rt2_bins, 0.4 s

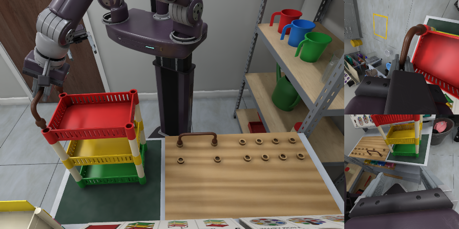R 281 -205 325, 41 70 -59, 82 -56 -10, 94. L 599 10 412, 30 -44 -85, -47 71 -53, 16. Base. Camera 813 590 803, -59 -38 -71, -52 86 -3

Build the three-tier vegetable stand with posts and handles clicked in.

0 128 128 128 128 128 128 0 128 128 114 128 128 128 255 128 128 128
